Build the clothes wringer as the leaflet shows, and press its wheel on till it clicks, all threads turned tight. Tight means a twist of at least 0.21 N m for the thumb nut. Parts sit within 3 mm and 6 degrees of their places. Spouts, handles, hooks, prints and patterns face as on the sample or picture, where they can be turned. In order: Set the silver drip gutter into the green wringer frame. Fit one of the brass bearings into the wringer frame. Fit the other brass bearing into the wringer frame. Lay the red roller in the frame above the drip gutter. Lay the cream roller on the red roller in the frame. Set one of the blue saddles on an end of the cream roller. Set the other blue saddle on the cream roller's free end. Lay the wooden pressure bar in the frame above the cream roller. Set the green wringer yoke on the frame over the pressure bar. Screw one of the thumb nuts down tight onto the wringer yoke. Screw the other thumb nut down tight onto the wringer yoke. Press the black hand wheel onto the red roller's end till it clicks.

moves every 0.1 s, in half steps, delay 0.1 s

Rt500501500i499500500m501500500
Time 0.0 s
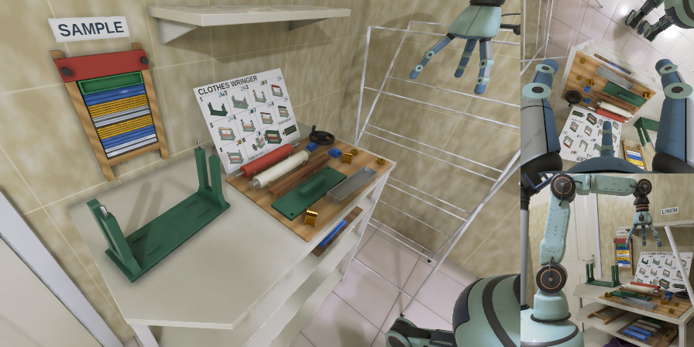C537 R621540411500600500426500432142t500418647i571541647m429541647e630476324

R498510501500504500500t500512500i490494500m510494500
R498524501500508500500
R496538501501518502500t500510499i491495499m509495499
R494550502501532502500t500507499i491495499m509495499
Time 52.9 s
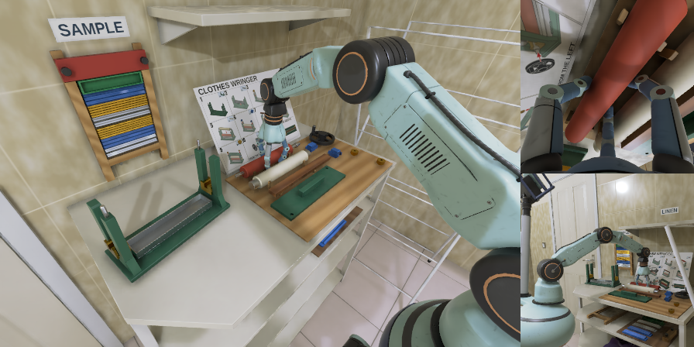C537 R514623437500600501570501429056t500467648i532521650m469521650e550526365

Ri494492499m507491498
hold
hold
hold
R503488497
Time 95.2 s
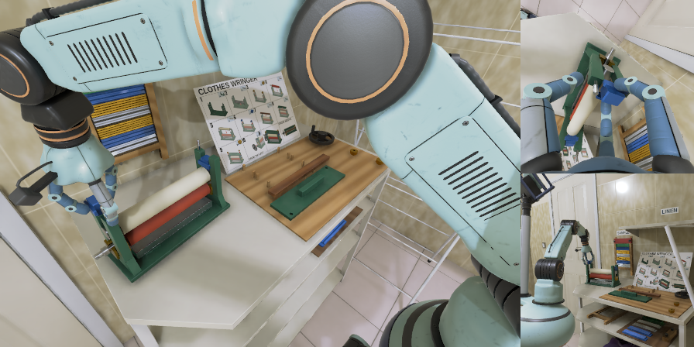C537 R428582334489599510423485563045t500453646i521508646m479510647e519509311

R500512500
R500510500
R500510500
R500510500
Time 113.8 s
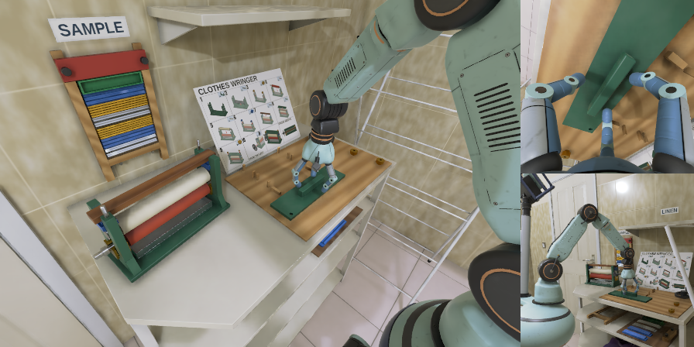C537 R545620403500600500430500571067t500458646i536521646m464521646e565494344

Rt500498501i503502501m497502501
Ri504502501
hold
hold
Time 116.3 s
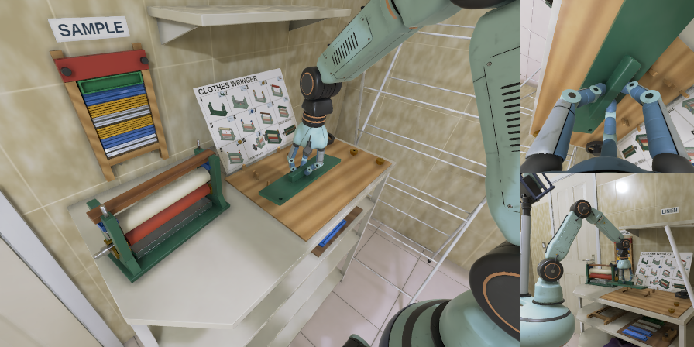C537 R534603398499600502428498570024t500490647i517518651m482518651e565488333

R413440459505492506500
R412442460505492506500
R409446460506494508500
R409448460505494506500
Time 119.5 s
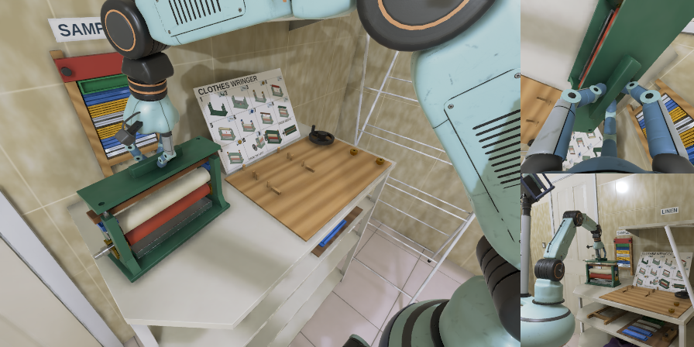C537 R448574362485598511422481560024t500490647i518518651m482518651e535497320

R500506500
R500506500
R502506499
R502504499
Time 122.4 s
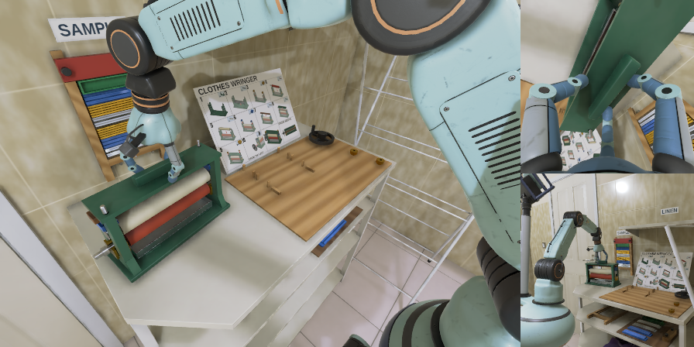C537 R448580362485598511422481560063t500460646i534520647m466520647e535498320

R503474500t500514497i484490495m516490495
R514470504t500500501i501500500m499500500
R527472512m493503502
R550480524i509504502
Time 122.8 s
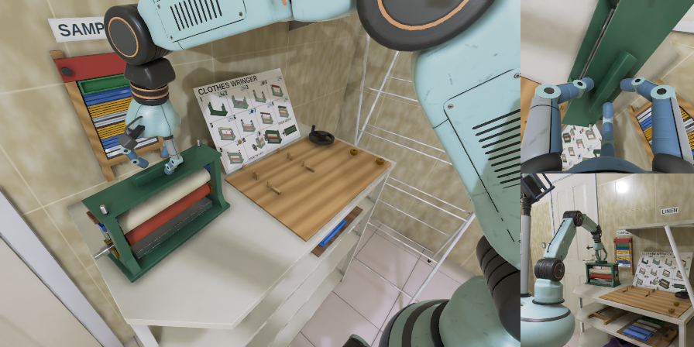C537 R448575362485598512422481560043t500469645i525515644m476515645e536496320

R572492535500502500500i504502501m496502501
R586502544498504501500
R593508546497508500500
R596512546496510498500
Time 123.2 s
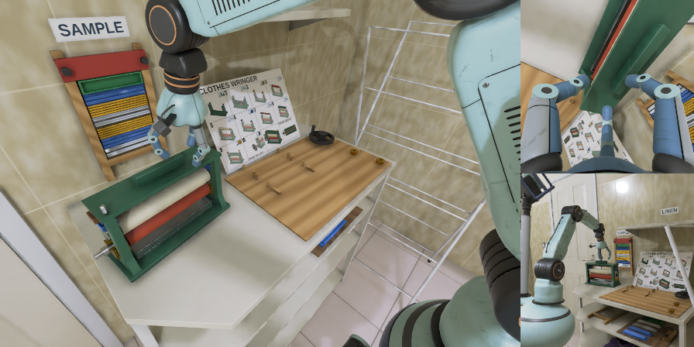C537 R463573369484598511423481561060t500462647i533519647m467519647e546490320

R596514549496510498500
R597518550497512497500
R596520549497514497500
R593522546496516498500
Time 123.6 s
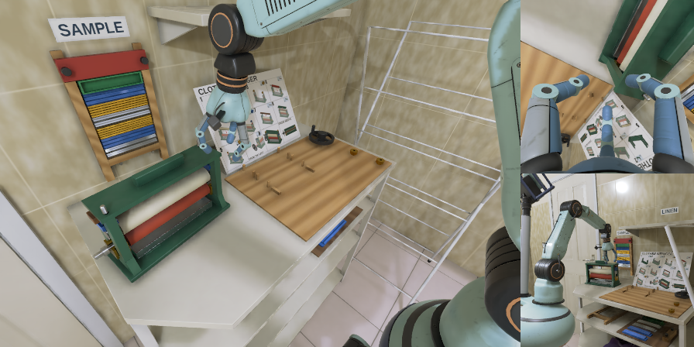C537 R484576380486599510428483567060t500462647i533519647m467519647e556485321

R594522547496518498500
R593522546496518498500
R594524547497518497500
R594526547497520497500
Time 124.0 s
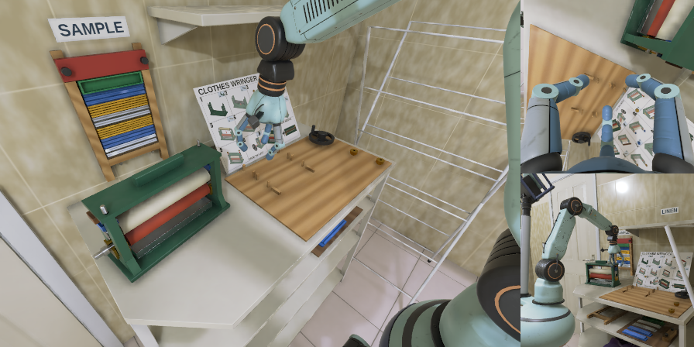C537 R505581390488599508437486576060t500462647i533519647m467519647e563483322

R593526549496522498500
R593528549496522498500
R593528549496522495500
R592528547496522495500
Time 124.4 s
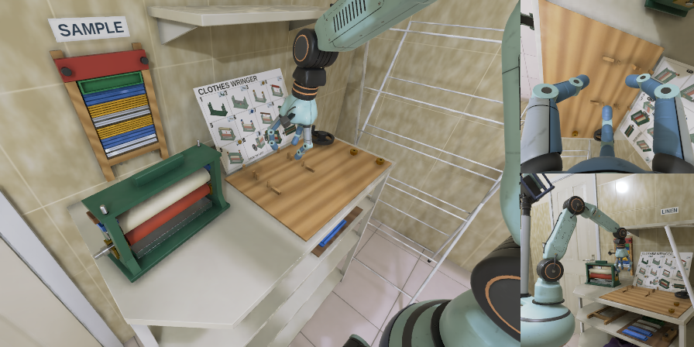C537 R526587400490599507450489586060t500462647i533519647m467519647e567484327

R593528549495524497500
R593526549497524497500
R594526547497522497500
R594526547497522497500
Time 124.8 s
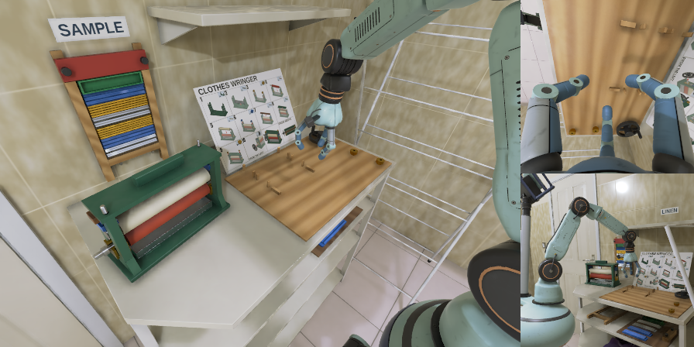C537 R547593410493600505466493594060t500462647i533519647m467519647e571486334

R594526547497522497500
R593524549497520497500
R594524547496520495500
R593522546499518496500
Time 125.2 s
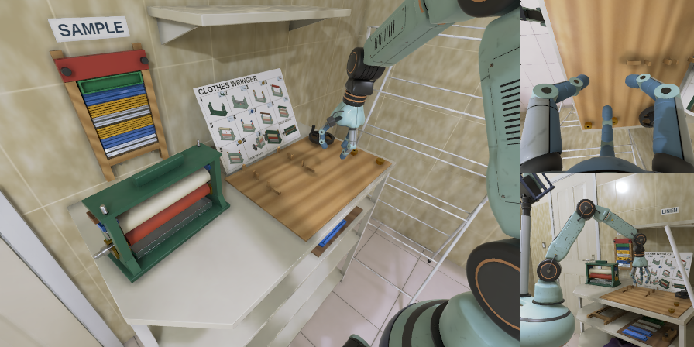C537 R568598420495600503481496598060t500462647i533519647m467519647e577491344

R596522546499518496500
R596520546499516496500
R597520548497516497500
R594522547499516498500
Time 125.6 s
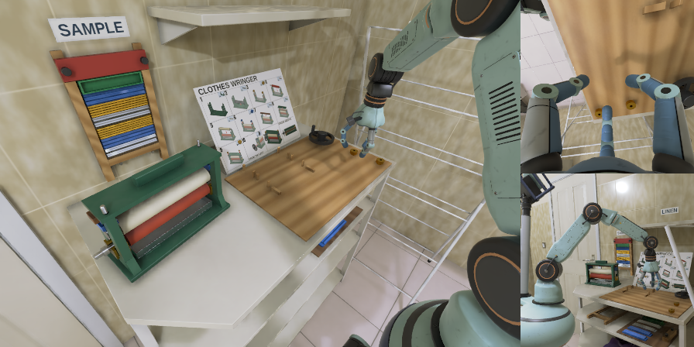C537 R589603430498600502494498600060t500462647i533519647m467519647e584498353

R593522546500514497500
R588522542500512497500
R578520537500508497500
R558520528500504497500
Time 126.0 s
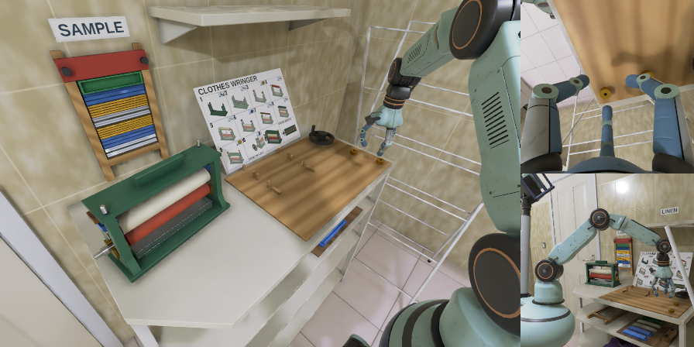C537 R609608440499600500505500600060t500462647i533519647m467519647e594507363

R538520518
R518512509502502499500
R505504503
hold
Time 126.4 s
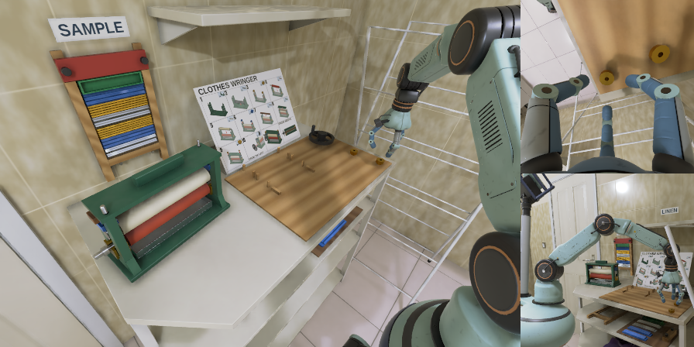C537 R619612444500600500507500600060t500462647i533519647m467519647e599513367

hold
R499514498t500506500i496497500m505497500
R499532498
R499544498499500498500t500506500i496497500m505497500
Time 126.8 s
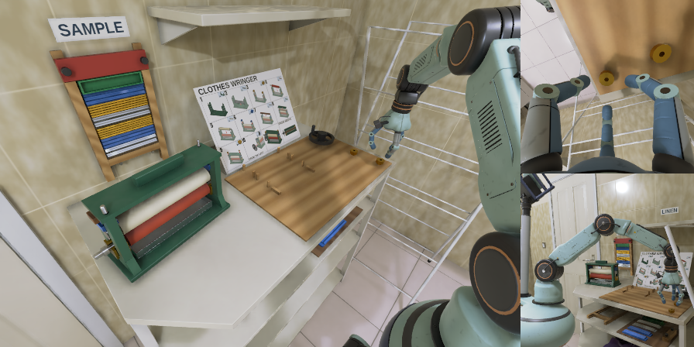C537 R619614444500600501508499600055t500465647i532518647m469518647e599514367

R499548498t500502499i498499499m502499499
R500540500t500506498i493497498m507496498
R500530500t500501500i498499500m501499500
R500514500
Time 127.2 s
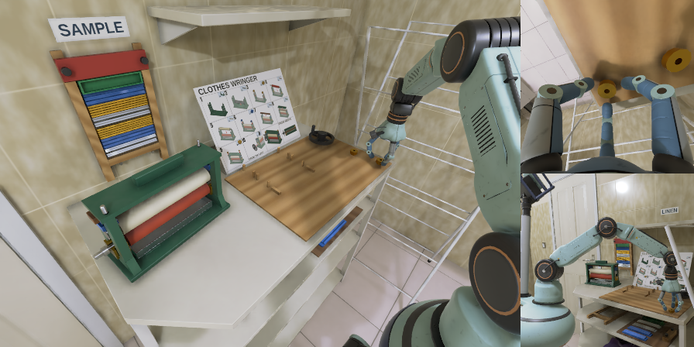C537 R618623444501600500508500600043t500471646i526515645m475515646e599518370

Rt500498501
R500500500
hold
Rt500506500i495497500m505497500
Rt500512500i490494500m511494500
Rt500512500i490494500m511494500
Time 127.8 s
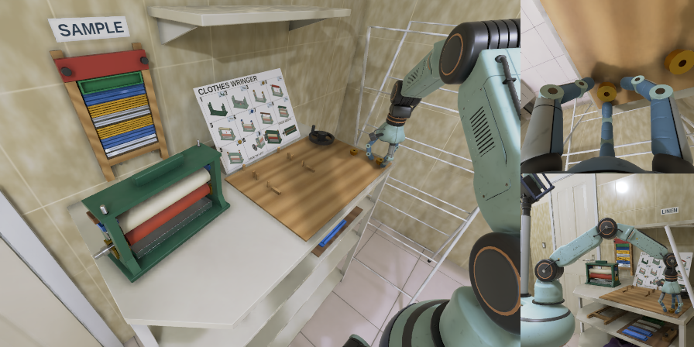C537 R618624444501600500508500600043t500471647i526515646m474515647e599518370

Rt500506500i491495500m505497500
Rt500499500i495498500
Rt500506497i495497497m507495496
Rt500511495i491495494m513493493
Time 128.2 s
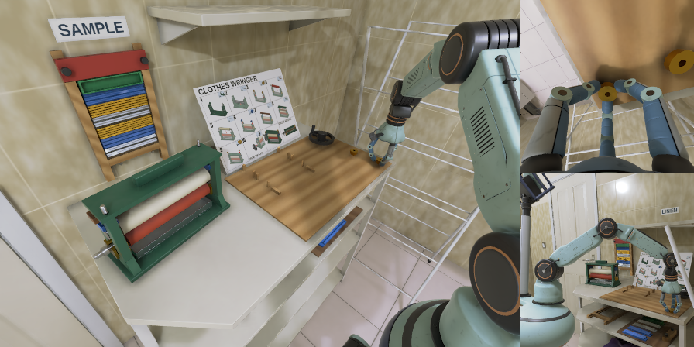C537 R618624444501600500508500600026t500479647i518510647m481511648e599518370

Rt500512495i490494494m514493493
Rt500510496
Rm512492494
Ri489495495m512491494
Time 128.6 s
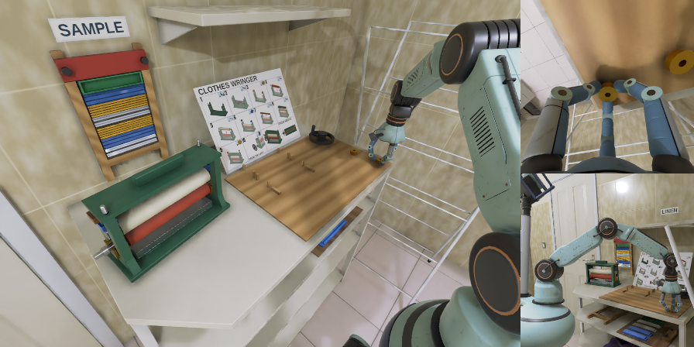C537 R618624444501600500508500600023t500481646i518509646m483511647e599518370

hold
hold
R500484500
R499466498
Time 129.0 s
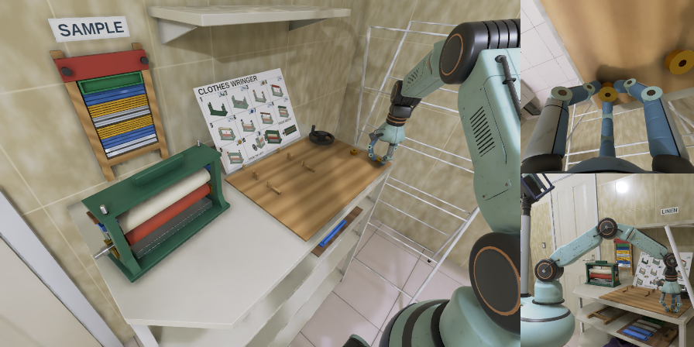C537 R618624444501600500508500600023t500481646i517510646m483510647e599518370

R488458492500498500500
R475462484500496500500t500510496i488495495
R457466475500486500500t500511495i487494493m515490492
R441470465498472501500t500512494i485493492m516489491
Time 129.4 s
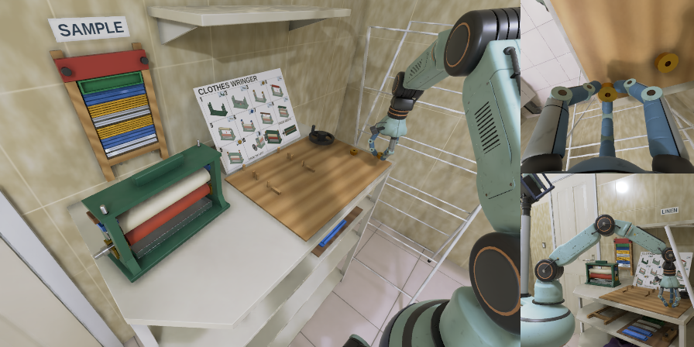C537 R616617443501600501506499600023t500481646i517510646m483510647e597513367

R427472456498460501500t500513494i485492492m517488490
R416474449500450500500
R411476446500442500500
R409476445497438500500
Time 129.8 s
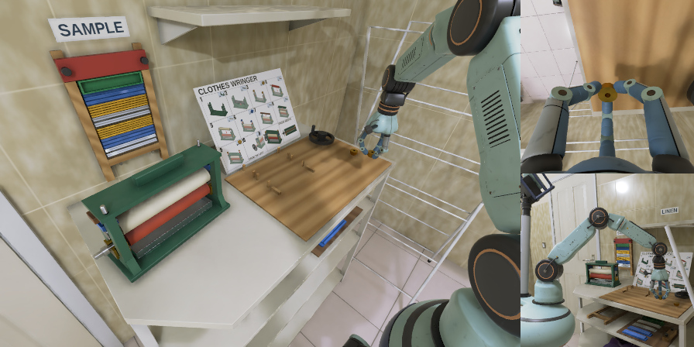C537 R600610434501600501478499598022t500482646i517510646m482510647e589503359

R409478447497438500500
R409480447498438501500
R409480447498436501500
R408478446498434501500
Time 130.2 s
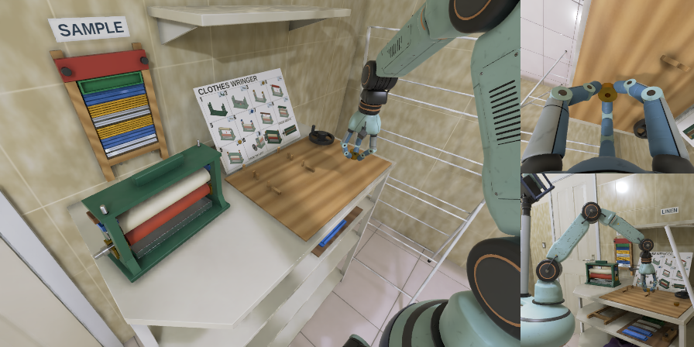C537 R580606422501600501436500577022t500482646i517510646m482510647e580495349

R409478447498436501500
R409478447498436501500
R409480447498436501500
R410480449498436501500
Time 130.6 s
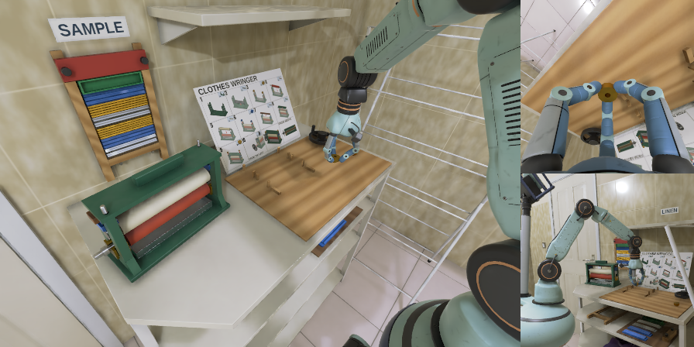C537 R560601411501600500407501537022t500482646i517510646m482510647e573489339

R407478449500434500500
R409476447500434500500
R409478447498434501500
R409478447498434501500
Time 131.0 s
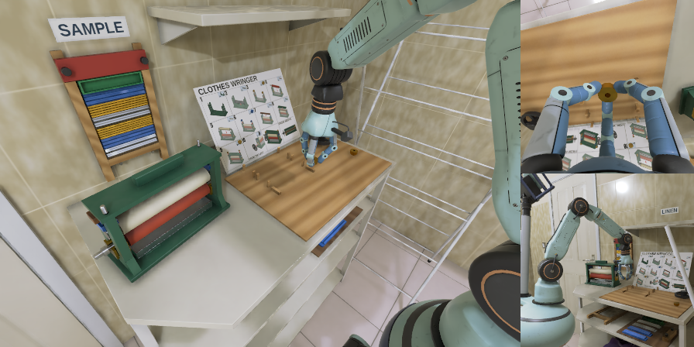C537 R540596399501600501401501488022t500482646i517510646m482510647e567486331

R409478447498434501500
R409476447498436501500
R409476447498436501500
R409476447498434501500
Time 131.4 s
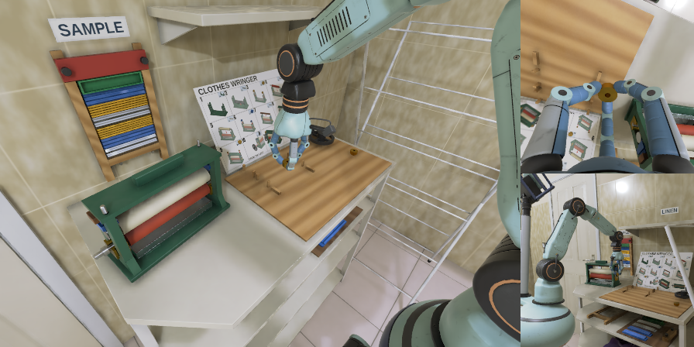C537 R520591388501600501419501442022t500482646i517510646m482510647e563485326

R409478447498434501500
R409478447498436501500
R411476446500434500500
R411476446500434500500
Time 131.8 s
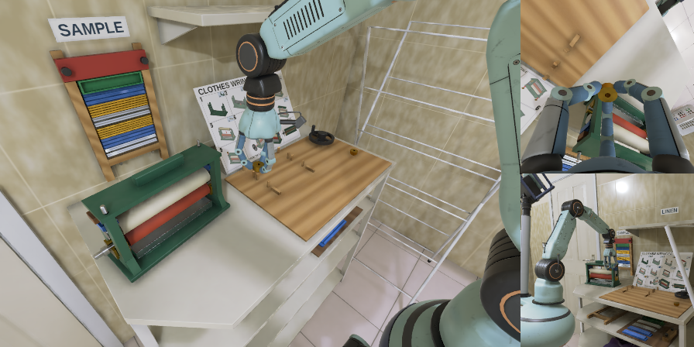C537 R500586376501600500457501410022t500482646i517510646m482510647e557486323

R409476445498434501500
R409478445498436501500i485493493
R411478443498434501500
R414476444498436501500
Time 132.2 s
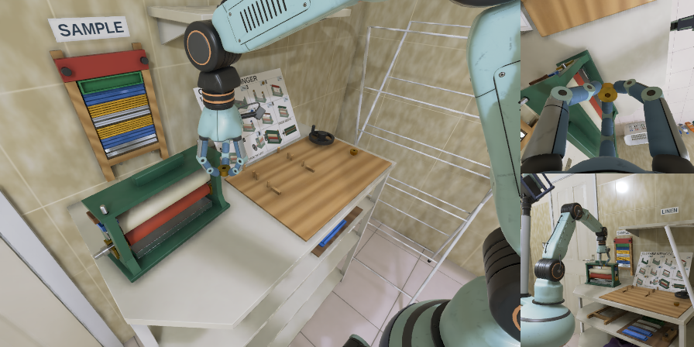C537 R480581364501600501505501400022t500482646i517510646m482510647e549489321

R412476442500436503500
R412478442500436503500
R412478442498438501500
R412478442498438501500
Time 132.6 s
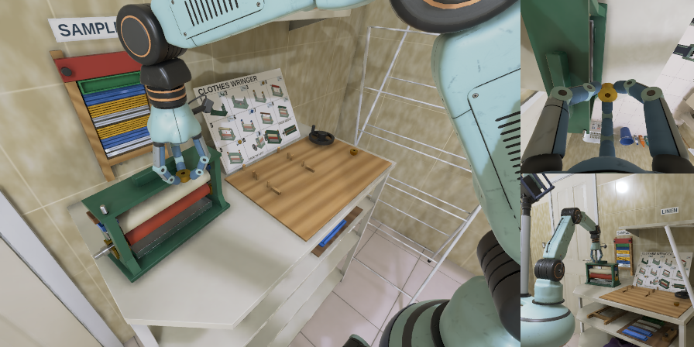C537 R460576352500600501552501415022t500482646i517510646m482510647e538494318

R417480441500442500500
R422482444500448500500
R430486448498456501500
R442492457498468501500
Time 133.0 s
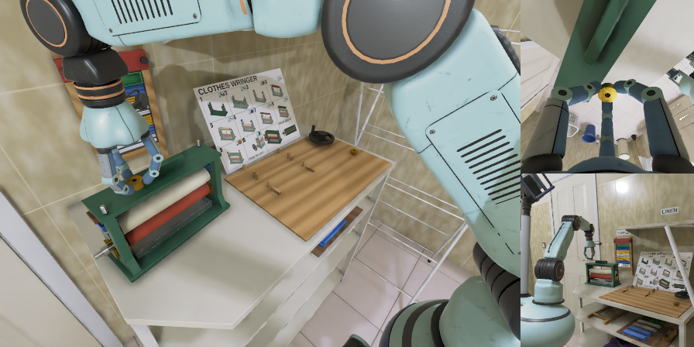C537 R442571339501600501583500445022t500482646i517510646m482510647e525504315

R457498468500482503500
R471504480
R486504488500498500500
hold
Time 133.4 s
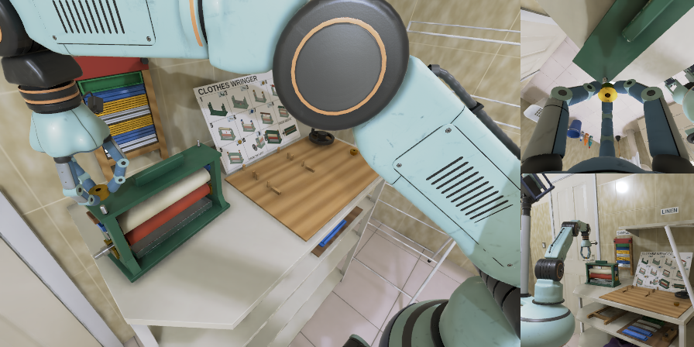C537 R432571332500600501591501459022t500482646i517510646m482510647e517512312

R500500500
hold
hold
R501504502
R500508503
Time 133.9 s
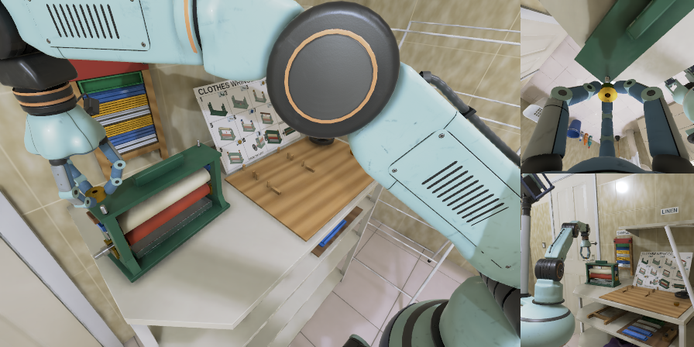C537 R431571332500600501591500459022t500482646i517510646m482510647e516514312

R500510503498502501500
R498512501
R500510500
R500510500
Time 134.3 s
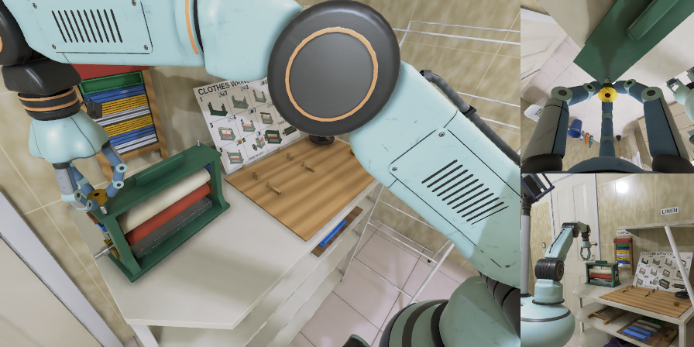C537 R431573332499600500591501459022t500482646i517510646m482510647e516513312

R501510502
R501510502
R500510500
R500510500t499510496i489495495m516491492
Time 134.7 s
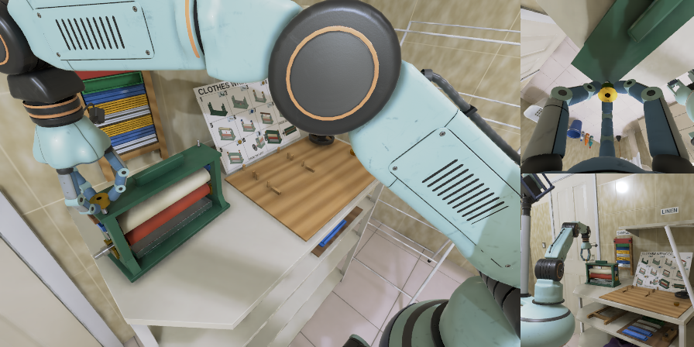C537 R431576332499600500591501459022t500482646i517510646m482510647e516513312

R500512500t499508497i492496497m514492494
R500510500t499508497m514492493
R500510500t499509496m515491492
R500510500t499509496
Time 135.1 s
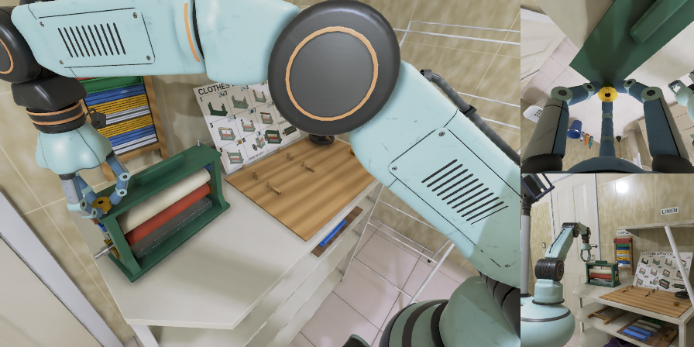C537 R431578332500600500591500459023t500481647i517510646m483510647e516513312

hold
R501504502t499510496i488496495m516490492
R500500500t499512495i487495494m517489490
Rt499512495
Rt499512495
Rt499511495m516489491
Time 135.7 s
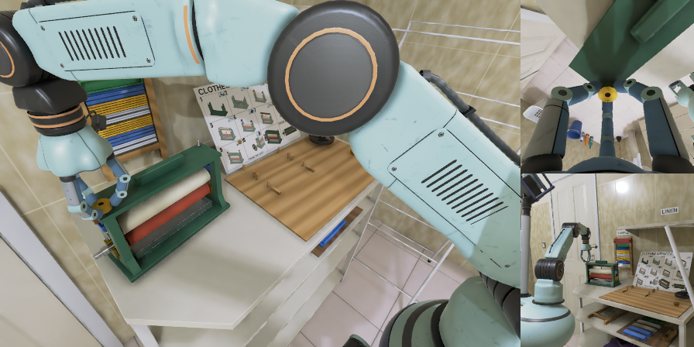C537 R431579332499600500591501459023t500481646i517509646m483510646e516513312

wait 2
R501500502500544500500t499511495i488496494m515490492
R501500502500588500500t499509496i491497496m512491493
R501500502502602499500t499509496i490497496m513491493
R500500500502604499500t499510496i489496496m514490493
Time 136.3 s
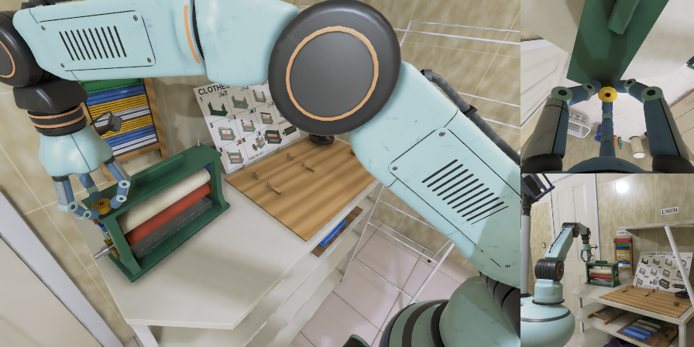C537 R431579332499600500566501425023t500481646i517510646m483510646e516513312

R500500500500604500500t499511495i487496494m515489491
R500500500500604500500t499511495m516489491
R500500500500604500500t499510495m515489492
R500500500500604500500
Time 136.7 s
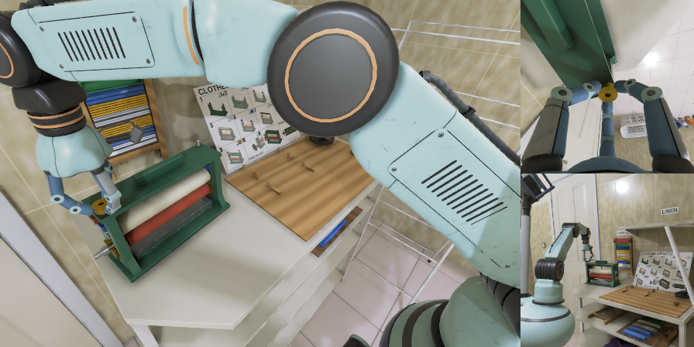C537 R431579332500600501494501400023t500482646i517510646m483511646e516514312

R500500500498604501500
R498500501500604500500
R498500501499604498500
R498500501499604498500
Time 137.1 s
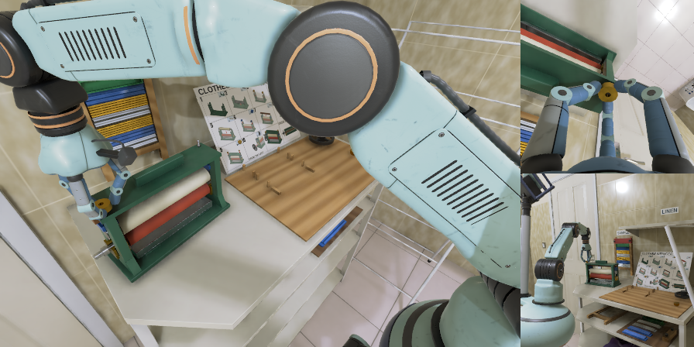C537 R431579332500600500426500433023t500481646i518510646m483510646e516514312

R498500501500604500500
R498500501500606500500
R498500501500606500500
R498500501500604500500
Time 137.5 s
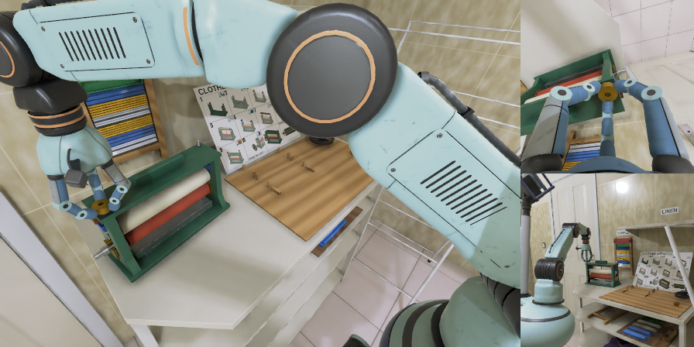C537 R431579332500600499400500506023t500481646i518509646m483510646e516514312

R498500501500604500500
R498500504500604500500
R498500504500604500500
R500500503500604500500t499511496i487498495m514489492
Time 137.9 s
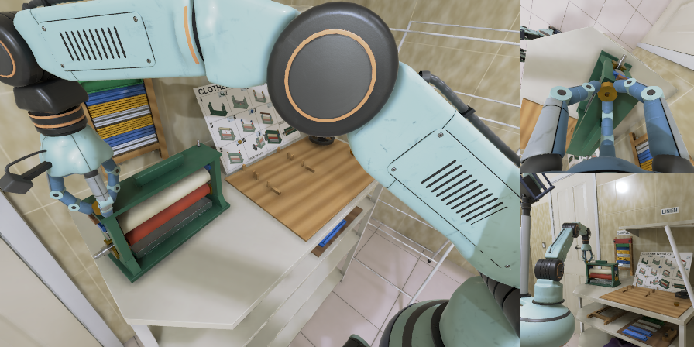C537 R431579332500600499433500574023t500480646i518509646m483510646e516514312

R500500503500604500500
R500500503500604500500
R500500503500604500500
R500502503500604500500
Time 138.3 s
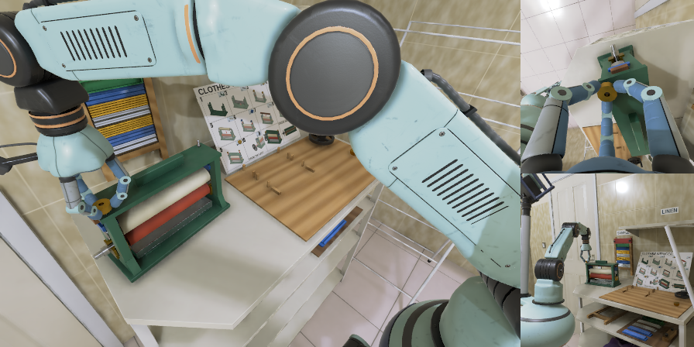C537 R431579332499600499505501600023t500480647i517509646m483509646e516513312

R500502503500604500500
R500500503500604500500
R500500503502606499500
R501502502502604499500
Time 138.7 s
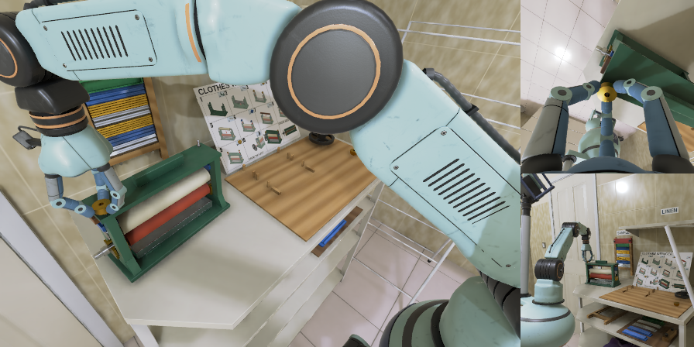C537 R431579332499600500574501567023t500480647i517509646m483509646e517513312

R501502502500604500500
R501500502500596500500
R501500502500560500500
R501502502500522500500
